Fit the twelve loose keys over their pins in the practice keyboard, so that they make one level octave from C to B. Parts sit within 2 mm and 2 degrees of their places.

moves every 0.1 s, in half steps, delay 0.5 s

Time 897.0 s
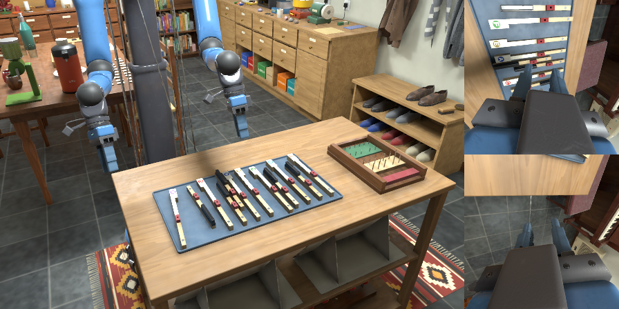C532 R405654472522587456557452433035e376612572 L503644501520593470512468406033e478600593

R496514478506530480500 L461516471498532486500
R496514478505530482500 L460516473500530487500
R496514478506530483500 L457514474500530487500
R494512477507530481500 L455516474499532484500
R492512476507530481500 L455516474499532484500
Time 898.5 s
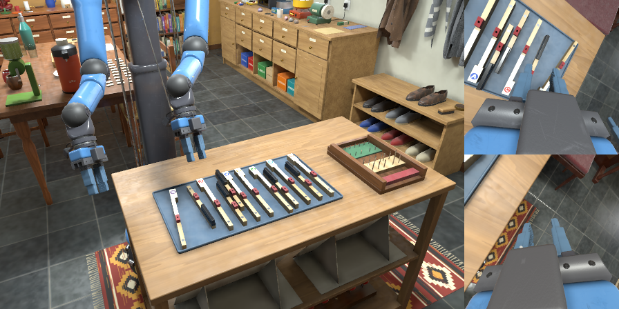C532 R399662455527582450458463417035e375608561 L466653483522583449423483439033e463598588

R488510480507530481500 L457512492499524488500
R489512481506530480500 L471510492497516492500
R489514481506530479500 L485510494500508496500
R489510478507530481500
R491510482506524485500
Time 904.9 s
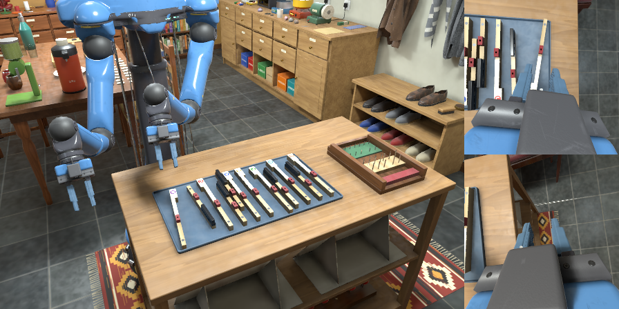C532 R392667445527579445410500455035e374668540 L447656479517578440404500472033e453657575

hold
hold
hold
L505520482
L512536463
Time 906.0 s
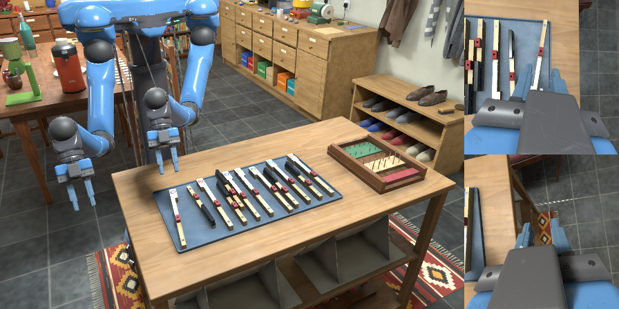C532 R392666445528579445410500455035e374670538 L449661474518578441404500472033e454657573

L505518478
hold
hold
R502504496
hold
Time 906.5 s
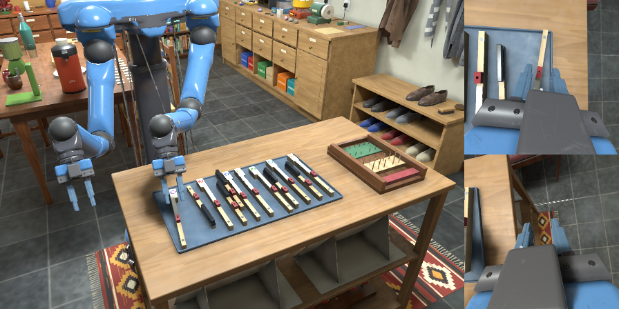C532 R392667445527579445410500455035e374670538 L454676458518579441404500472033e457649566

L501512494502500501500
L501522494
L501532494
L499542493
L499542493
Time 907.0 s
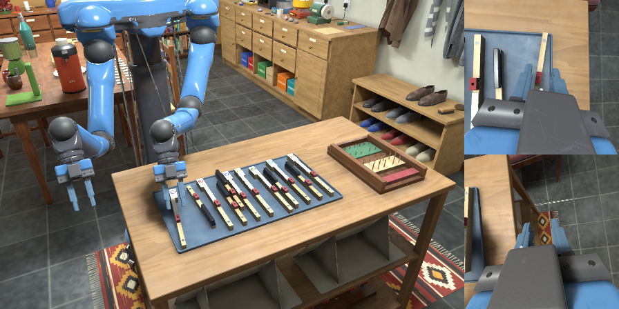C532 R392667445528579445410500455035e374670538 L454677456517578440404500472033e457649566

L499534493
L501522494
L500512496
hold
hold
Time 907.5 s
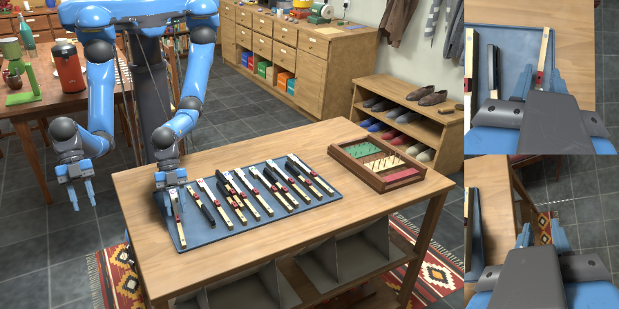C532 R393667445528579445410500455035e374670538 L454685456517579441404500472033e457649567

L501504494502500501466
hold
L501504494500500500500
hold
hold
hold
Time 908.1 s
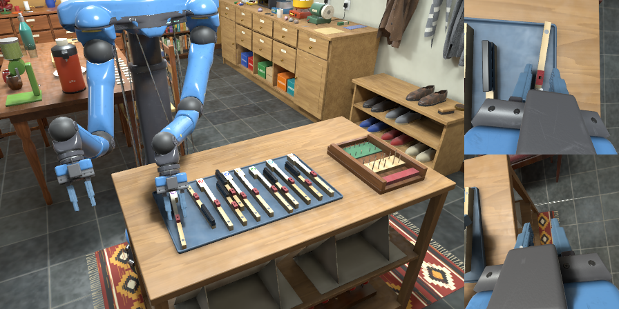C532 R393667445528579445410500455035e374670538 L454687456517579441404500472033e457649567

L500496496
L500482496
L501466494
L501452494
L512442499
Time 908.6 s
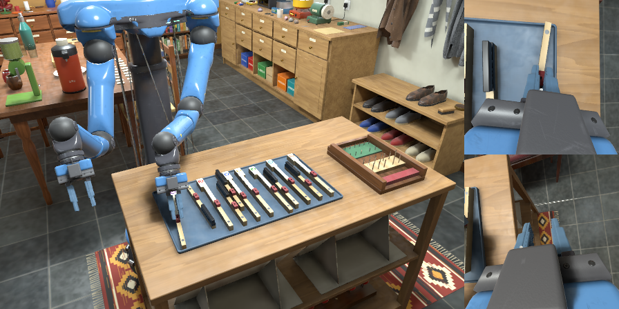C532 R393667445528579445410500455035e374670538 L454687456517579441404500472011e457649567

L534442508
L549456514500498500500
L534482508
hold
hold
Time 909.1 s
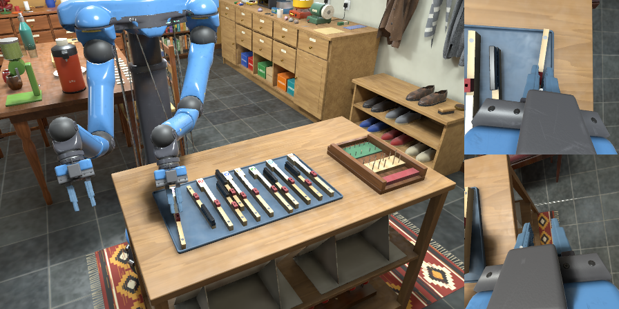C532 R392667445528579445410500455035e374670538 L454677456517579441404500472001e457648566

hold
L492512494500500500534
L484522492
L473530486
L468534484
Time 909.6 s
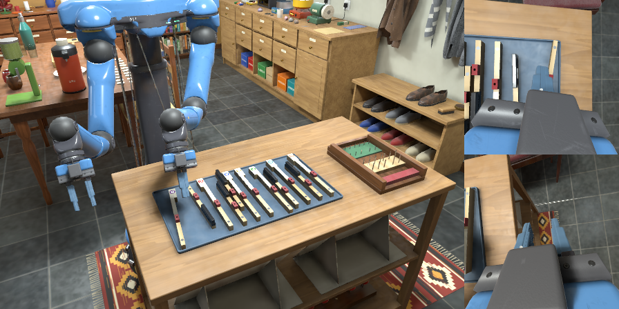C532 R393667445527579445411500455035e374670538 L462669459517579441404500471000e460650566

L472530485
L481522488
L490512493500502500500
hold
L500504496500500500500
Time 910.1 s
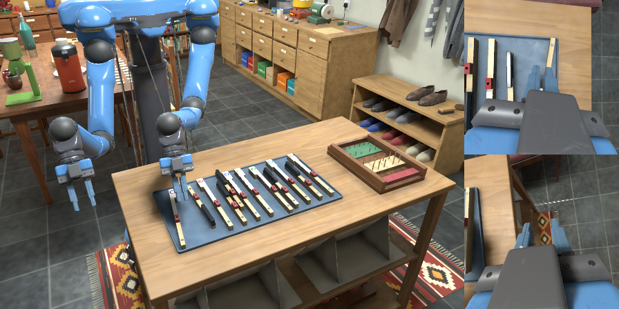C532 R393667445527579445410500455035e374670538 L457674458517579441404500471025e458649566

hold
L501504494
L501514494
L501526494
L503538495
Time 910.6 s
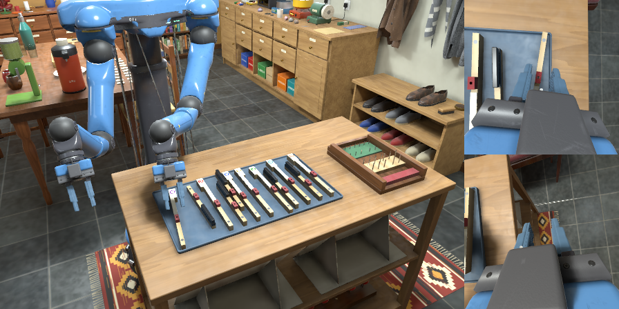C532 R393667445528579445410500455035e374670538 L453677457517579441404500472034e457648566

L503542495
L501538494
L501528494
L500516496
hold
hold
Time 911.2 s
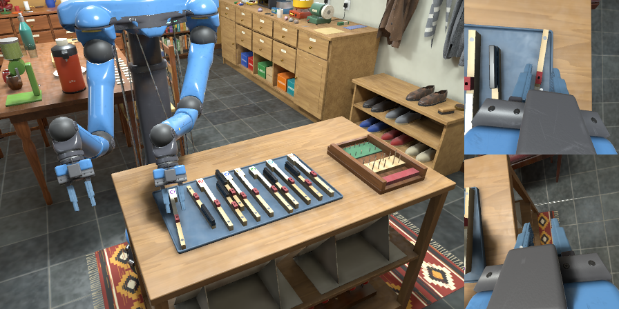C532 R393667445528579445410500455035e374670538 L454683456517579441404500472034e457649567

L499504493500500500466
hold
hold
hold
hold
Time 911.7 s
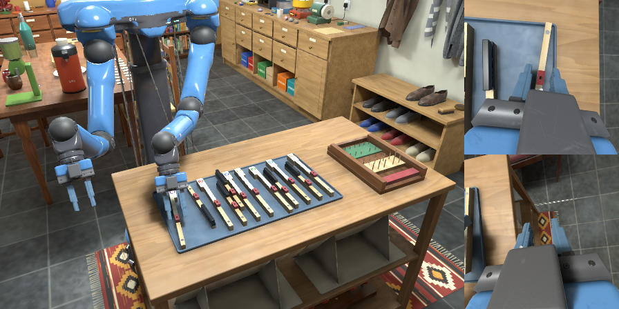C532 R393667445528579445410500455035e374670538 L454687456517579441404500472034e457650567

hold
L500502496
L500490496
L500474496
L501458494
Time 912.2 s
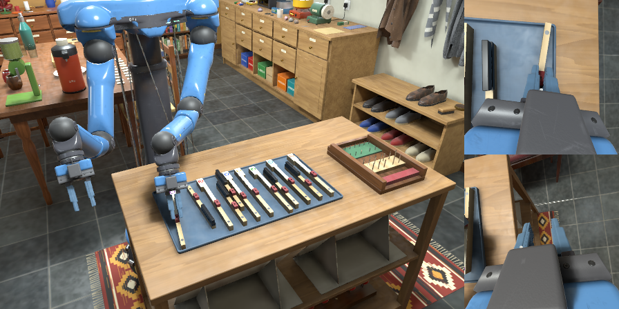C532 R393667445528579445410500455035e374670538 L454687456517579441404500472011e457650567

L505446496
L524442506
L546444515500498500500
L573456524
L592472531500498500500
L598490532501496498500
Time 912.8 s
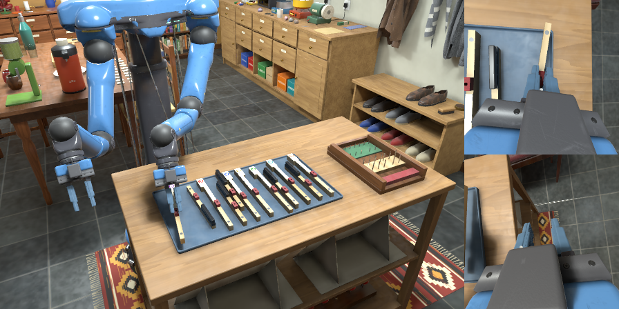C532 R392667445528579445410500455035e374670538 L454677456517579441404500472011e457648566

L598502532
L599504535
L597504534500498500500
L597504534500496500500
L597504534
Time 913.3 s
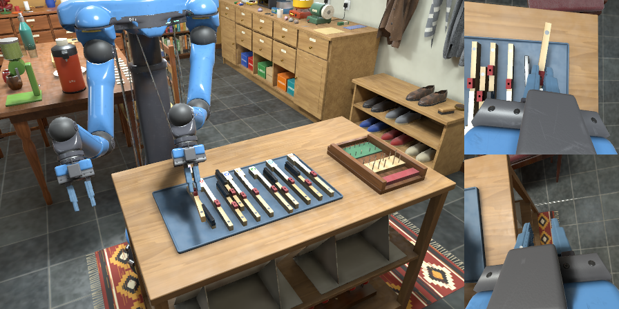C532 R393667445528579445411500455035e374670538 L474666464519579441405500470011e466654569

L597504534500498500500
L597504534
L597504534500496500500
L597502534
L596504536
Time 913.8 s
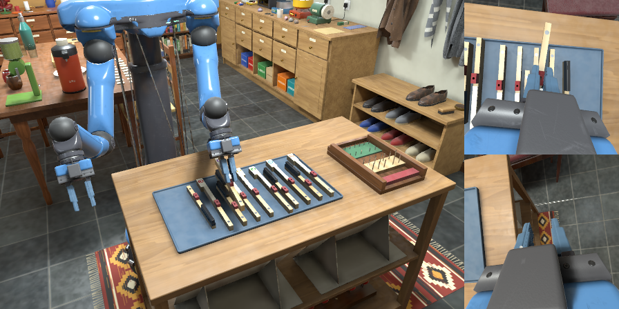C532 R393667445528579445411500455035e374670538 L501666475520579441405500468011e479661575

L596504536503498499500
L597504534503496499500
L597502534500496500500
L599502535
L599502535500498500500
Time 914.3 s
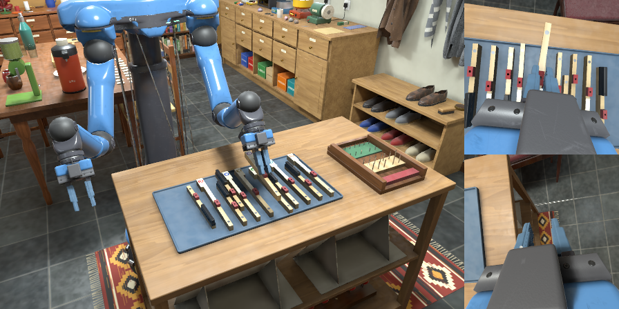C532 R393667445528579445411500455035e374670538 L527666485521578442406500466011e492663581

L597504534500496500500
L596504536
L596502536
L597502534500498500500
L599504535500496500500
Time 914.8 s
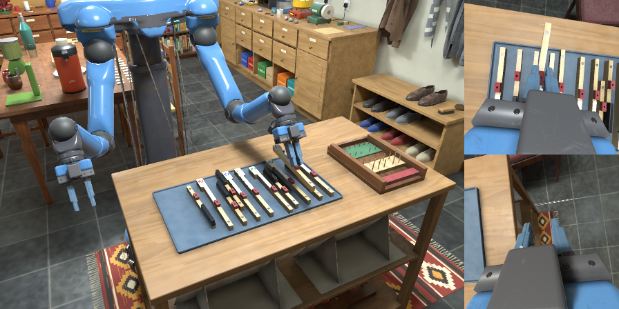C532 R393667445528579445411500455035e374670538 L554666496522579443407500464011e505661585

L599502535
L599506535
L599510535501496498500
L599512535
L595514533
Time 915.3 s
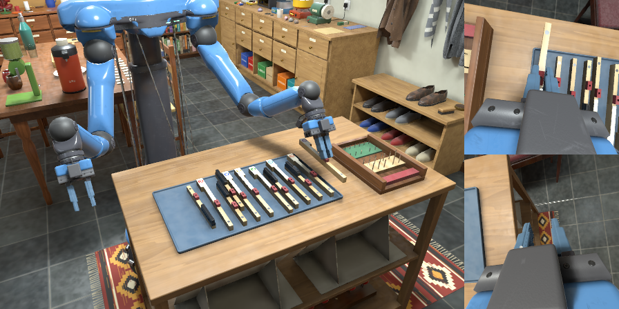C532 R393667445528579445411500455035e374670538 L581666507523579443408500462011e518655590

L577512526498498499500
L554510517
L529506506500498500500
hold
L505504496
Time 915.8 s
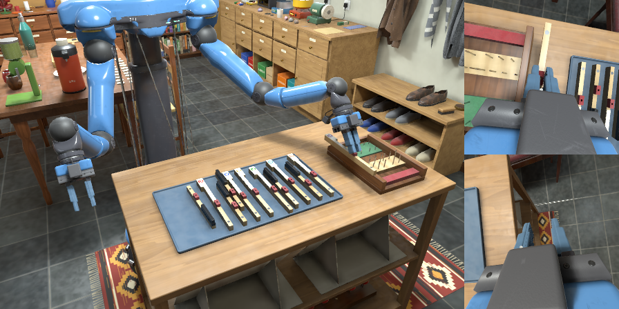C532 R393667445528579445411500455035e374670538 L607668517525579444408500460011e532643594

hold
hold
hold
L507502495
L507502495
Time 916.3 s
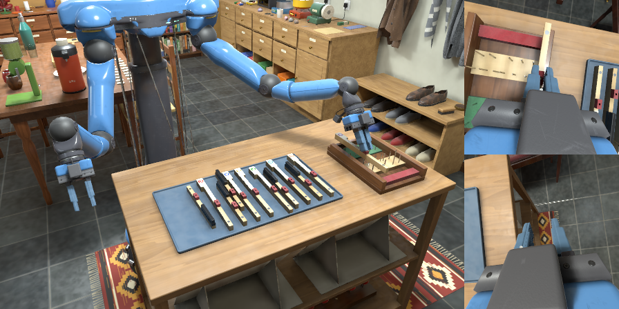C532 R392667445528579445410500455035e374670538 L614669520526579444409500459011e536639595

hold
hold
L506506496
L509508500500502500500
L511510501499502502500
L509510500
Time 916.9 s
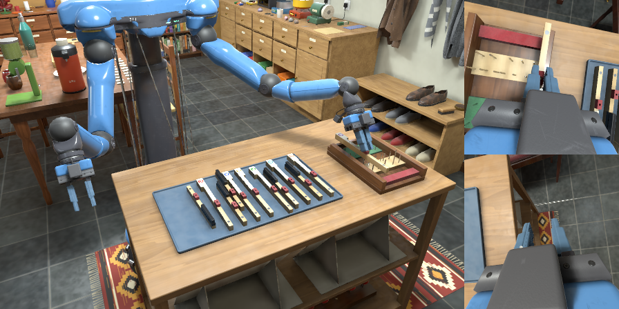C532 R393667445528579445410500455035e374670538 L614669520526579444409500459011e536638595

L506512496
L505512496
L503512495
L505514496
L505520496
L505506494500500500500
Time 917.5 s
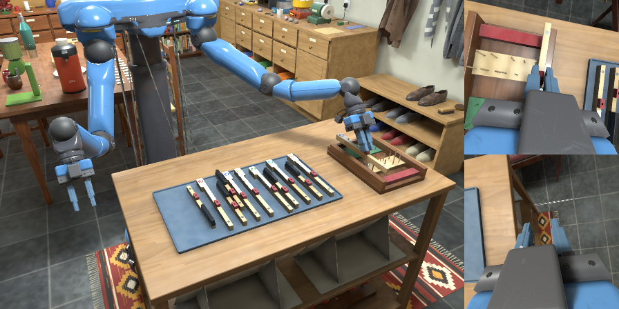C532 R393667445527579445410500455035e374670538 L615670521524579443408499460011e537637596

L505506494502500501500
L505506494
hold
hold
hold
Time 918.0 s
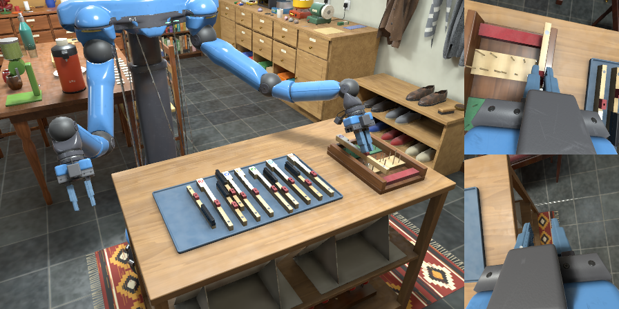C532 R392667445528579445410500455035e374670538 L615671521525578442408500460011e536638596

hold
L505504496502500501500
L505500496
L505498494
L505494494
L504496493
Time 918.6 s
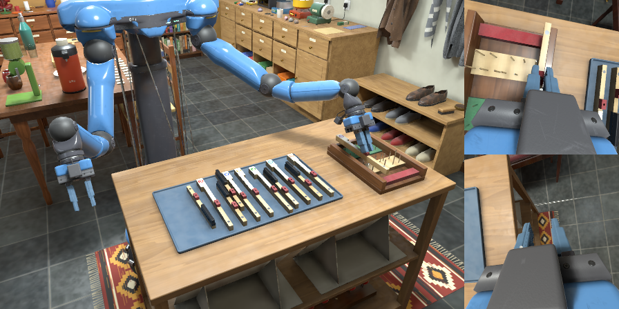C532 R393667445528579445410500455035e374670538 L615671521525578443408500460011e536638596

L504498493501502503500
hold
L506502496500500500500
hold
L505504496
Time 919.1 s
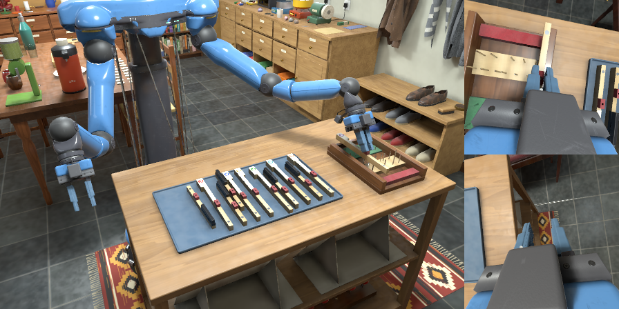C532 R393667445527579445410500455035e374670538 L615670521525579444408500460011e537637595

hold
L505508496
L505512496498498499500
L505512496
L505510496
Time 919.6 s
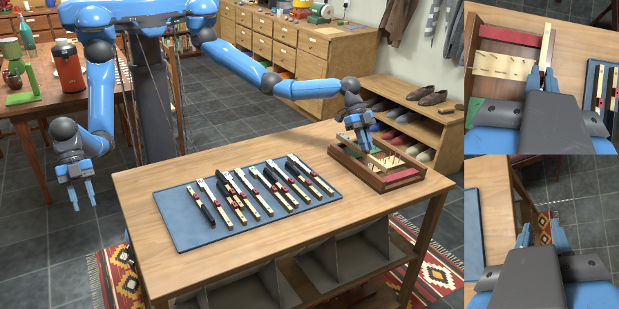C532 R393667445527579445410500455035e374670538 L615669521524579444408499460011e537637595

L505510494
L506514496
L506514496
L506514496
L505514496
L505516496
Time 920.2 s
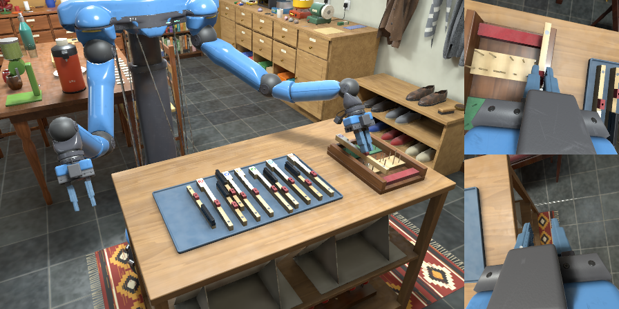C532 R393667445527579445410500455035e374670538 L615671521525579443409499459011e536638596

L505516496
L505516496
L503516495
L503514495
L504514493
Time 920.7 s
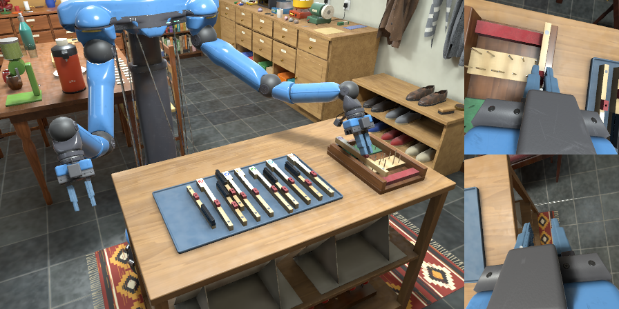C532 R393667445527579445410500455035e374670538 L615674521525578443409499459011e536639596

L505516494
L505514496
L505512496
L505510496
L505508496
